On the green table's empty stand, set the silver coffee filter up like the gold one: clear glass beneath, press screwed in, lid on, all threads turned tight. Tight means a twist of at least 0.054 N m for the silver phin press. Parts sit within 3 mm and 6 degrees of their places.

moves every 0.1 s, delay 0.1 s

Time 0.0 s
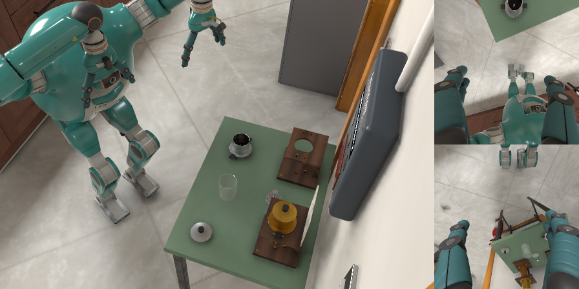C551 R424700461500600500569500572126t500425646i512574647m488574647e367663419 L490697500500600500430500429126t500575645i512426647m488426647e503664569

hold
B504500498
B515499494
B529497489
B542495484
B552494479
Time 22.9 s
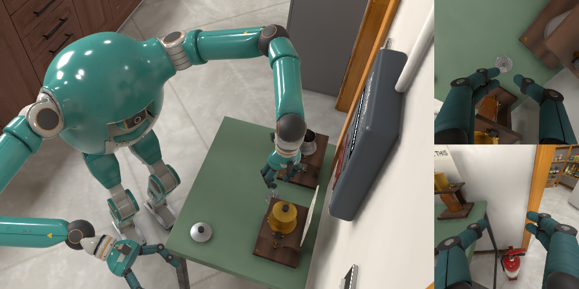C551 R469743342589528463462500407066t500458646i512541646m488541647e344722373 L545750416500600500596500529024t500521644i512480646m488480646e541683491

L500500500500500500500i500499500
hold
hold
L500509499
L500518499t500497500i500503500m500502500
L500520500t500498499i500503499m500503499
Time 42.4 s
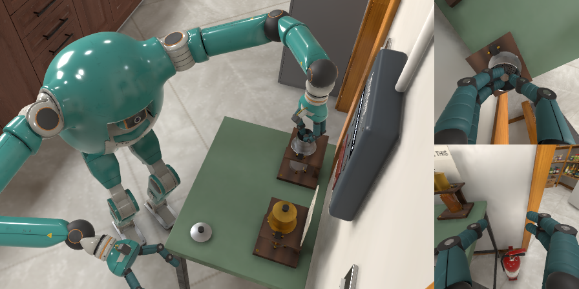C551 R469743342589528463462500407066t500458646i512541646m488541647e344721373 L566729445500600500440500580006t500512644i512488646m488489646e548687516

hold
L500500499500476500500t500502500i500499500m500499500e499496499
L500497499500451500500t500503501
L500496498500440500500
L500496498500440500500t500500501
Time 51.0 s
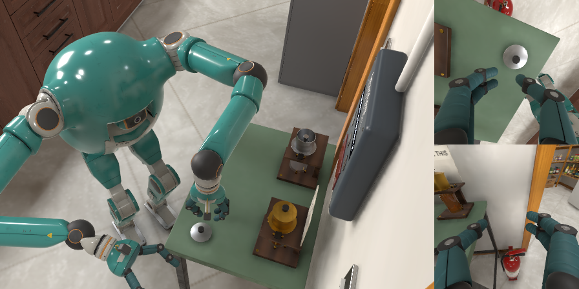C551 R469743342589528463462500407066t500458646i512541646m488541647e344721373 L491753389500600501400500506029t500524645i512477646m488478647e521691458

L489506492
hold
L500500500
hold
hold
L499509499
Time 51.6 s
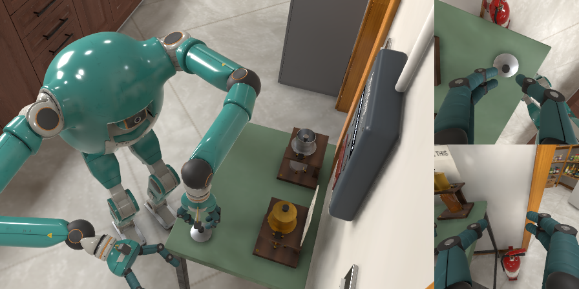C551 R469743342589528463462500407066t500458646i512541646m488541647e344721373 L488754387500600500400500506029t500524645i512477646m488478647e519692456

L499517498
L499518499t500497499i500502499m500503499
L499515499t500497500i500503500m500503500
L500514500t500496500i500504500m500505500
L501512500t500496501i500503501
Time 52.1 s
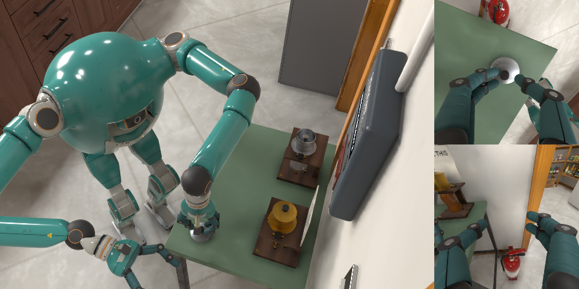C551 R469743342589528463462500407066t500458646i512541646m488541647e344721373 L488763387500600500400500506024t500521645i512480646m488480646e519696454

L500507500t500496500i500504500m500504500
Lt500495500i500504500m500505500
L500500500t500495500i500505500
Lt500495500i500504500m500505500
Lt500495500i500504500m500505500
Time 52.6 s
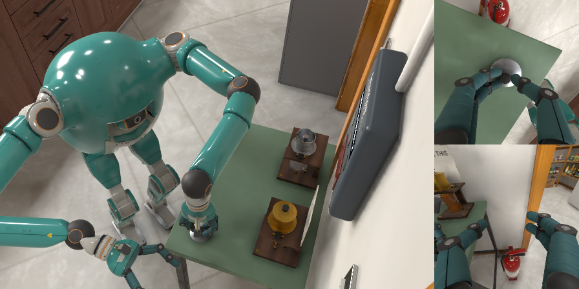C551 R469743342589528463462500407066t500458646i512541646m488541647e344721373 L488765387500600500400500506011t500514646i512486646m488486647e519697454

Lt500501500i500505500m500501500
Lt500501500m500499500
Lt500498499i500500499m500502499
Lt500492498i500501499m500505499
Lt500489496i500504498m500508497
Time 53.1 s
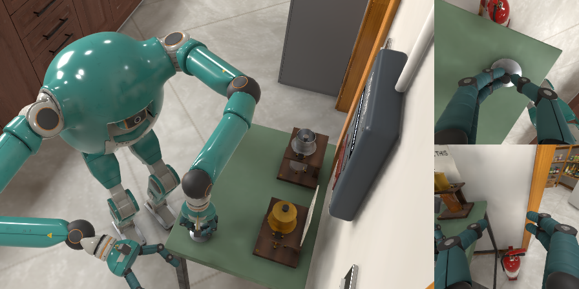C551 R469743342589528463462500407066t500458646i512541646m488541647e344721373 L488765387500600500400500506009t500513646i512488646m488487647e519697454

L501498501
L504487504t500493497i500505498
L510474508499500500500t500493497
L520469517498500500500i500505498
L530470525498500499500e525479532
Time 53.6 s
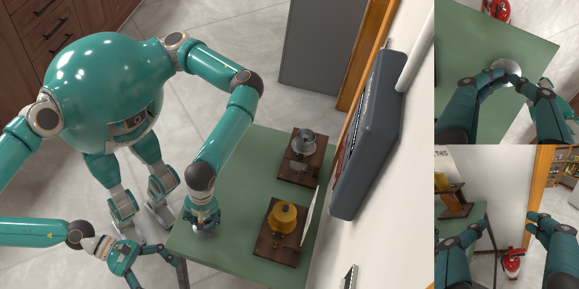C551 R469743342589528464462500407066t500458646i512541646m488541647e344721373 L492756391500600498400500506007t500512645i512488646m488487647e524692460

L534471529498500499500t500492497i500505498m500508497e526481536
L534471529498500500500e525485538
L535472529498500500500t500491496i500506498m500509497e522486539
L535471529498500499500
L535471529498500499500
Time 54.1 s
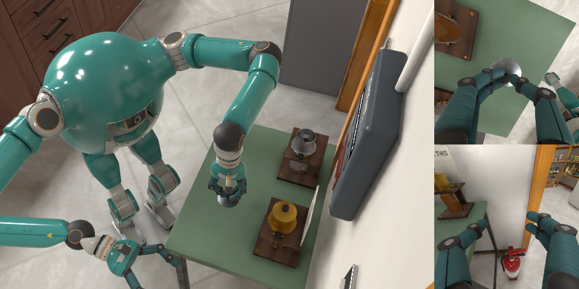C551 R469743342589528464462500407066t500458646i512541646m488541647e344722373 L511740406502600493400502506007t500512645i512489646m488487647e537684480

L534471529498500500500
L534472529498500500500
L535472529498500499500t500491496i500506498m500510496
L535472529498500499500t500490496e507493536
L535472529498500500500i500507498e505493535
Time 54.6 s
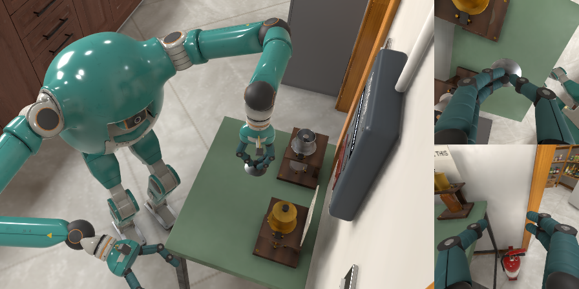C551 R469743342589528464462500407066t500458646i512541646m488541647e344721373 L530725421502599489400503506007t500512645i512489646m488487647e543680500

L537476531498500500500
L538482532498499499500
L540489534498499499500
L540494534498500499500
L540500534498500499500
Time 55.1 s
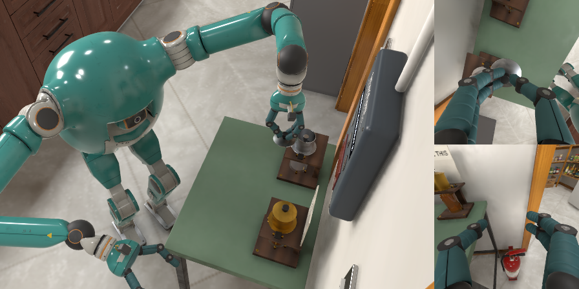C551 R469743342589528464462500407066t500458646i512541646m488541647e344721373 L551716439503599484400504505007t500512645i512489646m488487647e546681519

L539504533498500499500
L532504527498500500500
L523503519498500500500
L512502510
hold
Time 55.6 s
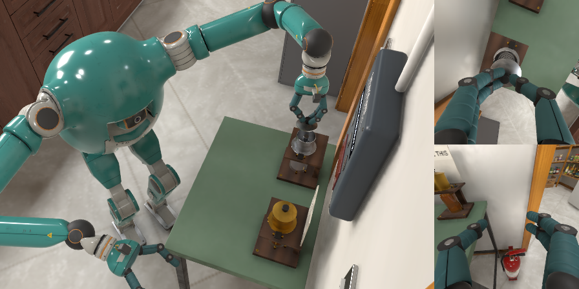C551 R469743342589528464462500407066t500458646i512541646m488541647e344721373 L566718451503598480400504505007t500512645i512489646m488487647e546685531

hold
hold
hold
L498501489e499495493
L497503480
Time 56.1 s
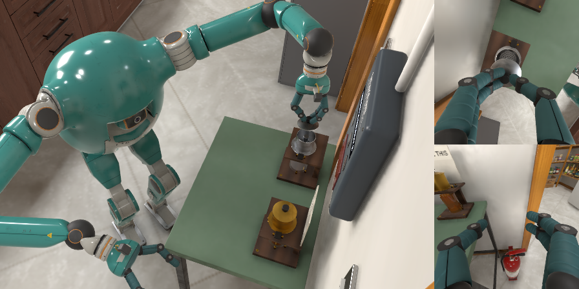C551 R469743342589528463462500407066t500458646i512541646m488541647e344721373 L566718449504598480400505505007t500512645i512489646m488487647e546684529

L498504484
L500506493
L500508500
L500509501
L500507501
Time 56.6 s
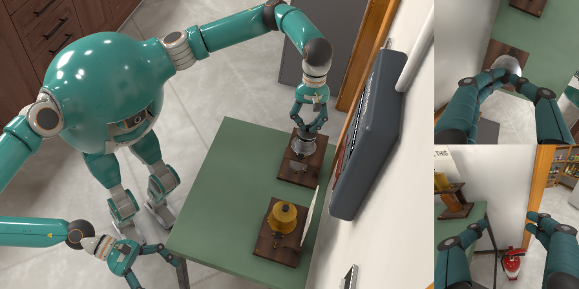C551 R469743342589528463462500407066t500458646i512541646m488541647e344721373 L565721445504598481400505505007t500512645i512489646m488487647e546685527

L500504501
L500503500504500499500
L500502499509500499500
L499502496510500499500
L499502496510500499500
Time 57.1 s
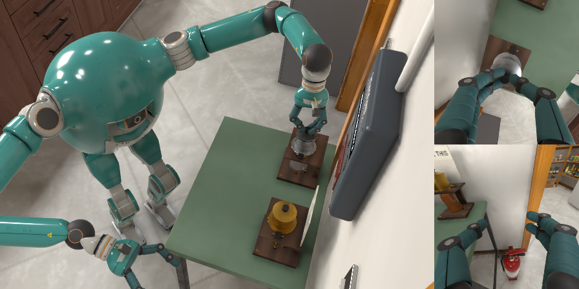C551 R469743342589528463462500407066t500458646i512541646m488541647e344721373 L565723445505600492400506505007t500512645i512489646m488487647e547684521

L500502497508500500500
L500501497506500500500
L500501498504500499500
hold
Lt500491496m500511495
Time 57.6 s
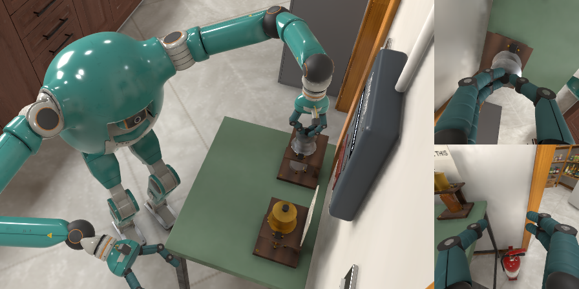C551 R469743342589528463462500407066t500458646i512541646m488541647e344721373 L565724444506600500400506506007t500512645i512489646m488487647e546683515

hold
Lt500493498i500505498m500508497
Lt500497499i500502499m500503499
Lt500501500i500499500m500499500
Lt500502500i500498500m500498500
Lt500503500i500497500m500497500
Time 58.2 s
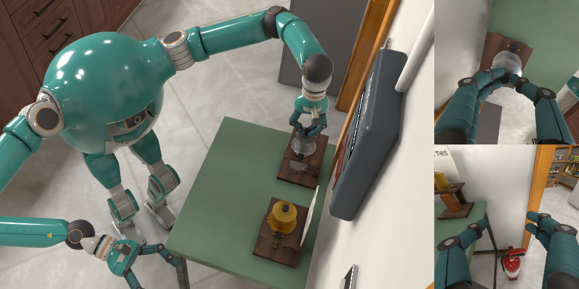C551 R469743342589528463462500407066t500458646i512541646m488541647e344721373 L565724444506600500400506506010t500514646i512488646m488486647e546683515

Lt500504500i500496500m500496500
Li500496500
hold
L500498500t500503500i500496500m500497500
L500489500t500511500i500488500m500489500
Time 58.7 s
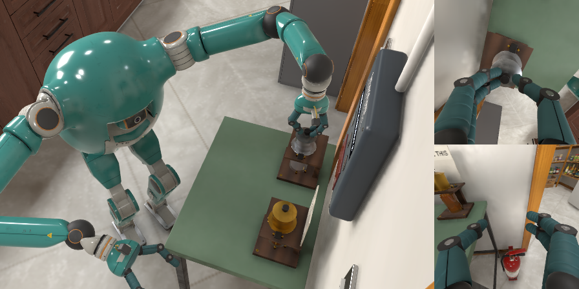C551 R469743342589528463462500407066t500458646i512541646m488541647e344721373 L565724444506600500400506506019t500518646i512483646m488482647e546683515

L497479501t500516500i500484500m500485500
L489477508
L479481516
L470487523500500501500
L465492528
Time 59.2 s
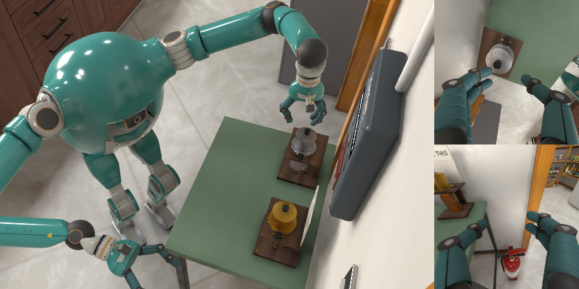C551 R469743342589528464462500407066t500458646i512541646m488541647e344721373 L557714450506600500400506506050t500534646i512467646m488467647e545681520

L463494529
L464495528e495497527
L471496523e495497522
L479497516e497500514
L489499508
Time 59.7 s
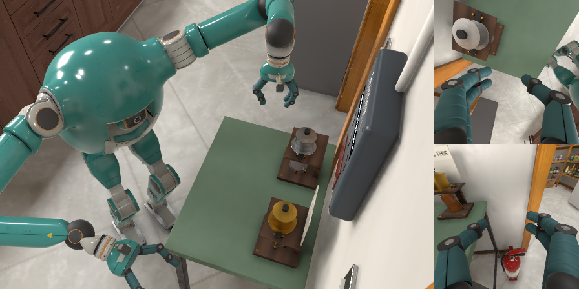C551 R469743342589528464462500407066t500458646i512541646m488541647e344722373 L540712464506600500400506506050t500534646i512467646m488467647e543680533

hold
hold
L500500500
hold
hold
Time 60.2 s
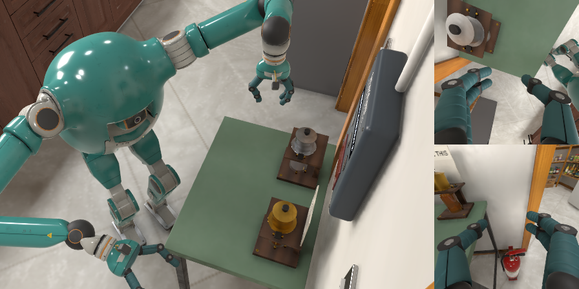C551 R469743342589528463462500407066t500458646i512541646m488541647e344722373 L540712464505600500400505506050t500534646i512467646m488467647e543680534

hold
hold
hold
hold
hold
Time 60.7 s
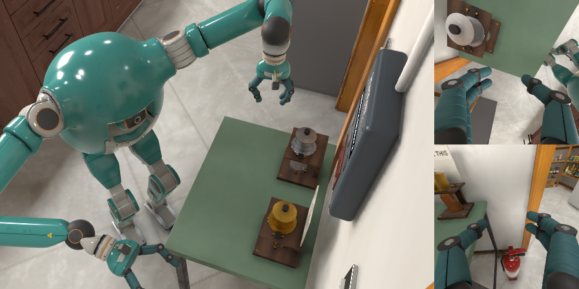C551 R469743342589528463462500407066t500458646i512541646m488541647e344722373 L540712464505600500400505506050t500534646i512467646m488467647e543680534

done
